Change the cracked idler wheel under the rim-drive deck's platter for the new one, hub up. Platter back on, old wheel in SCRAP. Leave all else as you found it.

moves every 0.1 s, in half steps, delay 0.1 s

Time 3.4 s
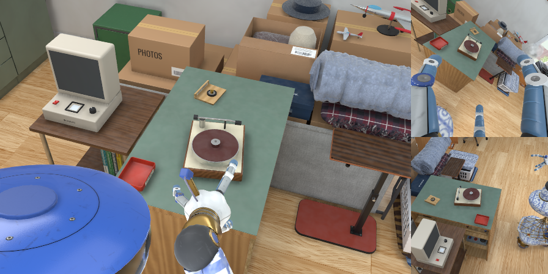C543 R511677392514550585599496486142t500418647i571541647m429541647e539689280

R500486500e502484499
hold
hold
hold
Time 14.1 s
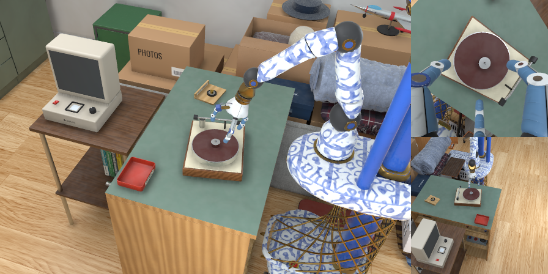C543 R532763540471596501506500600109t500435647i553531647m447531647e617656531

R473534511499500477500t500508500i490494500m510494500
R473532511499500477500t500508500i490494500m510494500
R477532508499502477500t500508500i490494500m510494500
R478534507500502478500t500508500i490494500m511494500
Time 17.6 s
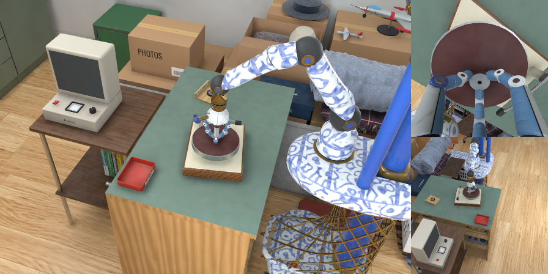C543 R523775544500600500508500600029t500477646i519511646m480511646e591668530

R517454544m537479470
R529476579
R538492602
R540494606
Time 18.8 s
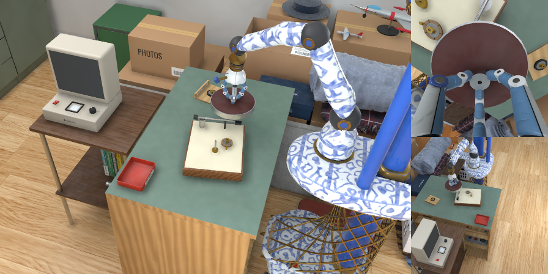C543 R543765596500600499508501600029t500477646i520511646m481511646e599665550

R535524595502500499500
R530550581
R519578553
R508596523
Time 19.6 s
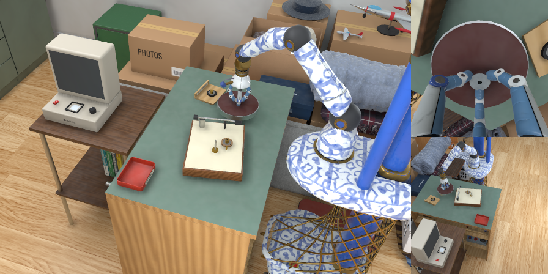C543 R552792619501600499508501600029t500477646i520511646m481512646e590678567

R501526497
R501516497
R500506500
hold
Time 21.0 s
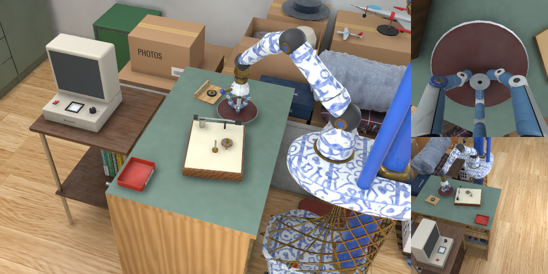C543 R552799619500600500508500600033t500475646i522512647m479513647e587682569

Rt500498499i501501499m499501499
Rt500494500i506504500m494503500
Rt500493500
Rt500496501
Ri501501500
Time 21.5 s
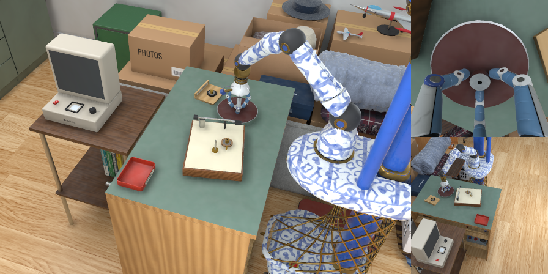C543 R552799619500600500508500600044t500469646i526515646m475515646e587682569

R500492500
R500476500
R501452497
R501424494
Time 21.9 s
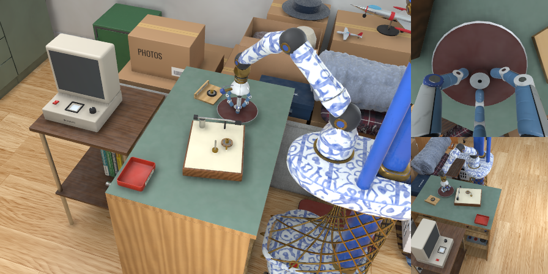C543 R552797619500600500508500600047t500468647i528516646m473516646e588681568

R499408484501498502500
R497410463502494503500
R496426440506486508500
R495450421507478514500
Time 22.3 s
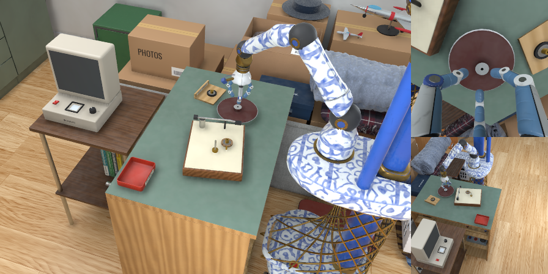C543 R551780615498600501506499600047t500468647i528516646m473516646e595672561

R494470405510472518500
R492486395510470518500
R490494389510470518500
R492498387509470520500
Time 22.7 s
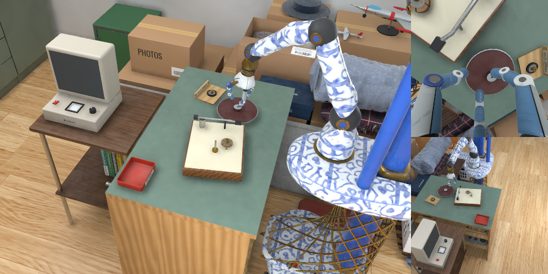C543 R549773596486599507488491599047t500468647i528516646m473516646e607661549

R492498387509470520500
R492496387511470519500
R490496389511470519500
R492496395508472519500
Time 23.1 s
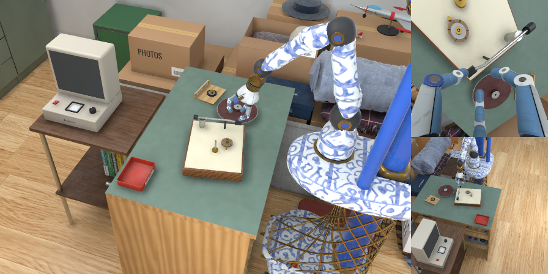C543 R547772573470595510469480593047t500468647i528516646m473516646e618656540

R494498405507476517500
R495498428505482511500
R496498455503488508500
R498498479
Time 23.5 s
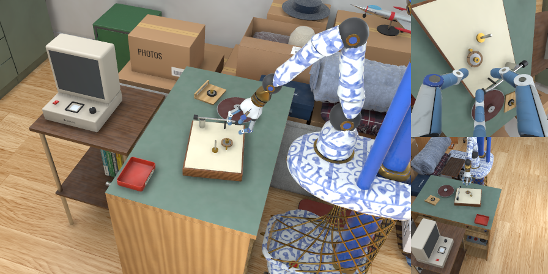C543 R545771554458590510457471585047t500468647i528516646m473516646e625654535

hold
hold
hold
R493504500498500494500t500504500i497498500m503498500
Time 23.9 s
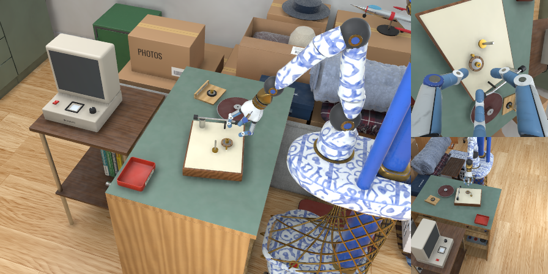C543 R545771552456589509455470584047t500468647i528516646m473516646e625654535

R487510502497500485500t500505500i496498500
R479516505495500475500t500505500m503498500
R476520507494500466500t500505500i496498500m503498500
R473524506493500461500t500504500i496498500m503498500
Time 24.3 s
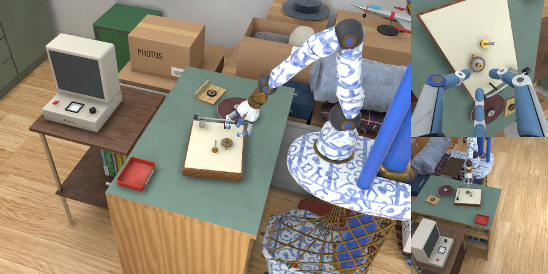C543 R543773552465593507453476585040t500473647i524514646m475515646e619655535

R473524506493500461500i496498500m503498500
R476524507494500466500t500503499i497498499m503498499
R482526505494500470500t500510496i488493495m512493495
R485534503497500481500t500501500i499499500m501500500
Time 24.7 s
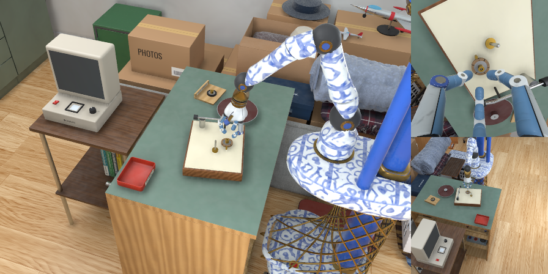C543 R538778553491600502448494585031t500477646i520512646m479512646e603661537

R489542502t500505499i493496498m506496498
R494544502t500494502i505503503m496502503
R498538501
R500522500
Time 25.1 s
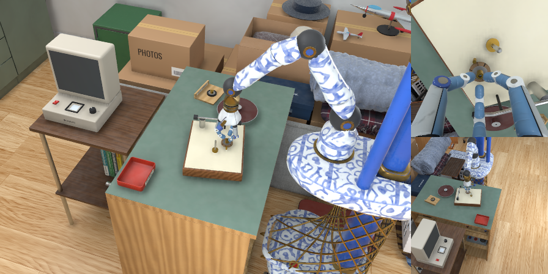C543 R536787554500600500448500586019t500482645i514508645m484509645e593667538

hold
Rm499501500
hold
Rt500502500i497498500m503498500
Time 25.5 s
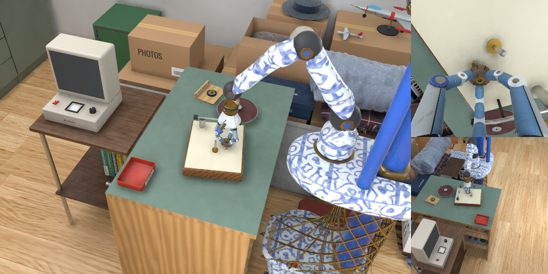C543 R536790554500600500448500586029t500477646i519511647m481511647e591668539

R498502501t500504500i495497500m504497500
R497504499t500504500m504497500
R497504499t500504500i495497500m505497500
R500502500t500504500i495497500m505498500
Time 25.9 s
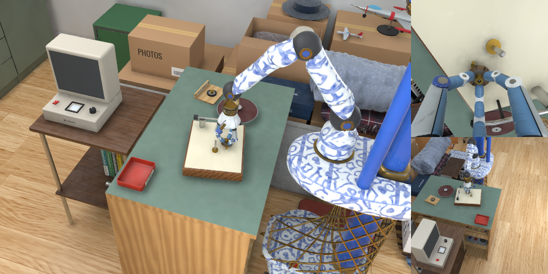C543 R536790554500600500448500586020t500481646i515509647m484509647e591668539

Rt500504500i495497500m505498500
Rt500504501i495497500m505497500
Rt500504500i499500499m501500499
Rt500502499i494497497m505497497
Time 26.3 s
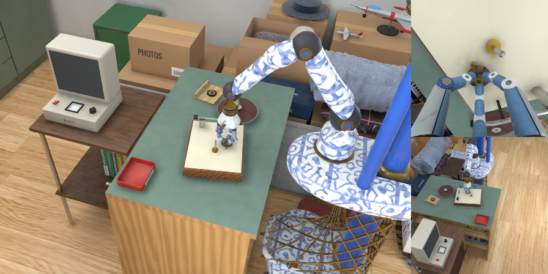C543 R536790554500600500448500586012t500485647i512507648m488507648e591668539

Rt500507496i488493493m511494493
Rt500511493i483490489m517490489
Rt500512494i482490489m517490490
R500496500t500511494
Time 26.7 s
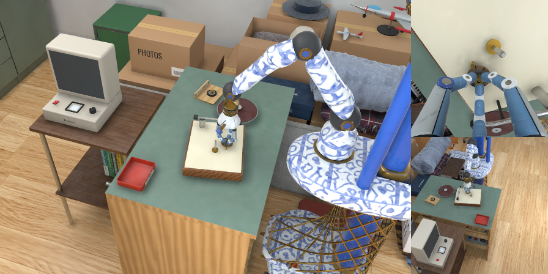C543 R536790554500600500448500586010t500486646i510505647m489507646e591668539

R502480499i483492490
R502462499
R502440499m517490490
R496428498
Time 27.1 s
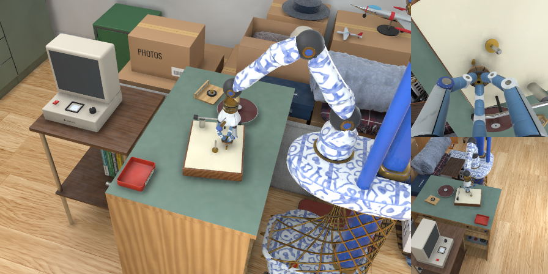C543 R536785554500600500448500586009t500486646i510505646m488507647e593667538

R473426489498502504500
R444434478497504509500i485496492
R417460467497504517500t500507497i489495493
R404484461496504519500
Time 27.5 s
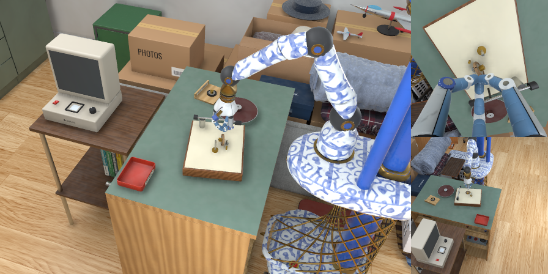C543 R528771550495600499450498586000t500491643i505501643m494503644e599663537

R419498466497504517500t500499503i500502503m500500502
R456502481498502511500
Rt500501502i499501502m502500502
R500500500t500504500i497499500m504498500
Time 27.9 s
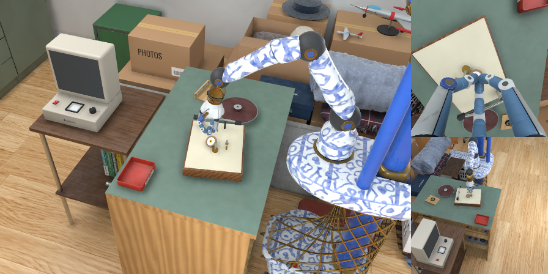C543 R514770545486599498452495587001t500489647i506503647m492504647e593667535

R500500500500500500500t500505500i497499500
Rt500506500
R501500502499504498500t500502499i500500499m501500499
R503502505495510496500t500492499i507504499m493504499
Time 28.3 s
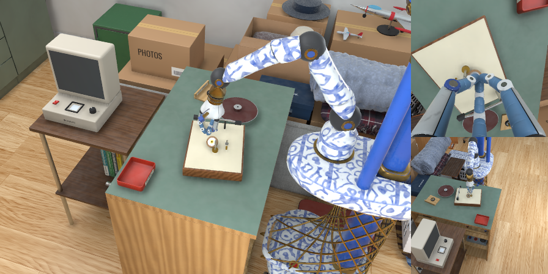C543 R514770545486599498452495588000t500492648i506504648m493504648e593667535

R504506509489518495500t500484499i514508499m486508499
R506508513486526493500t500484499i515509499m486508499
R508508516483530490500
R508508516483532490500m495503500
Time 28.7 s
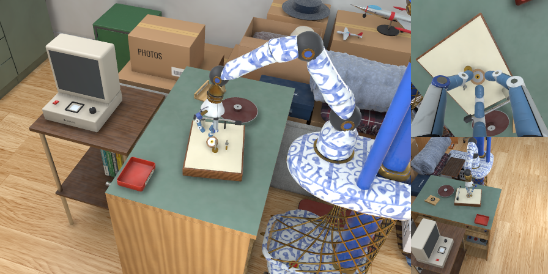C543 R515771547489599492465504594029t500477647i519511646m481511647e592668537

R508508516483532490500
R508510516482532491500
R508510516482532491500
R508510516483532490500
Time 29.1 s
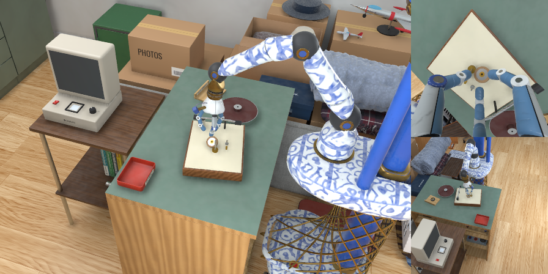C543 R517773550493598481489518598035t500474646i523513646m478513647e589670541

R510508515483532490500
R508508516483532490500
R510508518482532491500
R508510516482532491500
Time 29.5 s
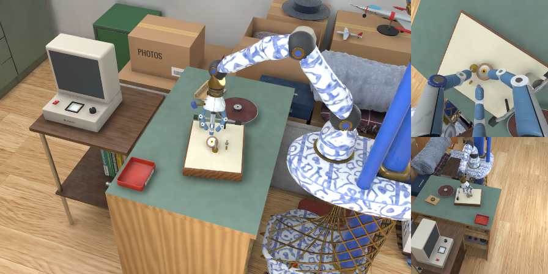C543 R519775553495596471513529595036t500474646i523513646m478513647e588672545

R510510515482534491500
R511510517483534490500
R510510515483532490500
R507510514483528490500
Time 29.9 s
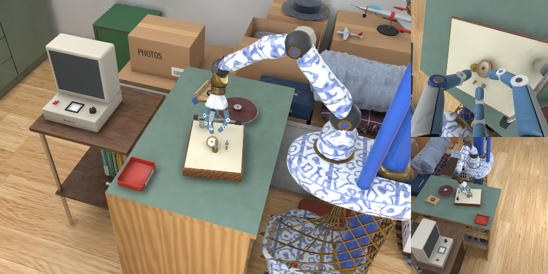C543 R521777555493592461538539584036t500474646i523513646m478513647e587674549

R507506510486524493500
R506504508489518495500
R503502505
hold
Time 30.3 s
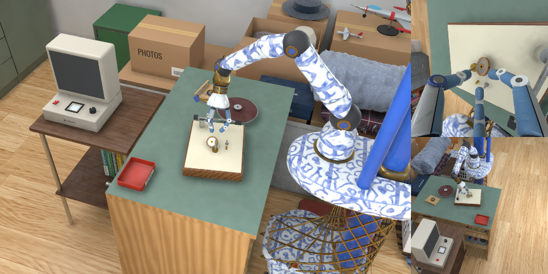C543 R522778557491588454552544573036t500474646i523513646m478513647e586675553

R500500500500500500500
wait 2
R500508500499498503500
R501522502498494508500
R501532502498492511500
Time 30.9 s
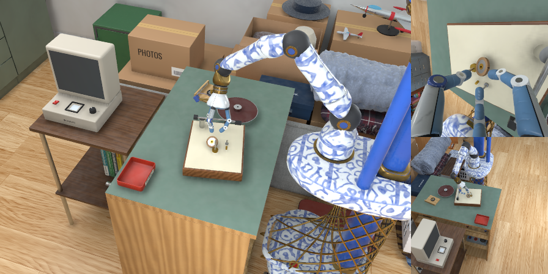C543 R522779557491588454552544573036t500474646i523513646m478513647e586676553

R500534500496492512500
R500530500497494509500
R500526500
R502520499
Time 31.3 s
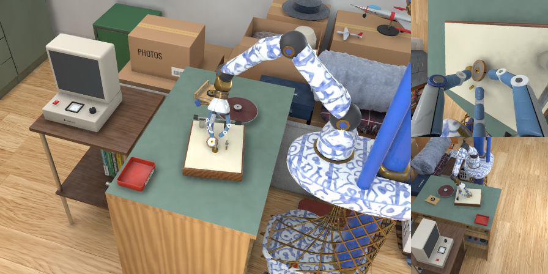C543 R522786557487586451544550575036t500474646i523513646m478513647e584678557

R499518496
R497516492
R496512491
R497506492
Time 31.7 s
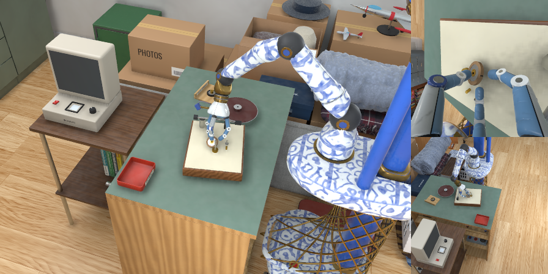C543 R522790557486586451544550575036t500474646i523513646m478513647e583680558

hold
hold
Rm501499500
Rt500504500i496498500m504497500
hold
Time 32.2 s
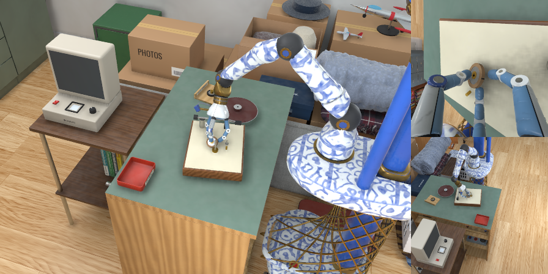C543 R522791556486586451544550575035t500475646i523513646m478513647e582680557

Rt500504500i496498500m505498500
Rt500504500i496498500m505498500
Rt500504500i496498500m505498500
Rt500504500i496497500m505497500
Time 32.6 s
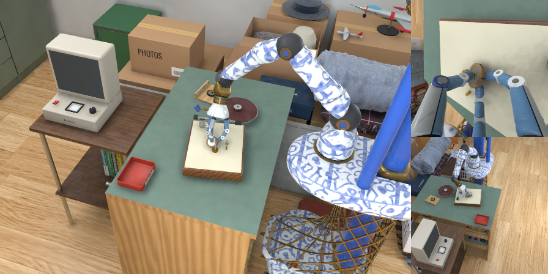C543 R522791556486586451544550575023t500480646i518511646m484510647e582680557

Rt500504500i496497500m505497500
Rt500504500i496497500m505497500
Rt500499500i496498500m505497499
Ri496498500m505496499
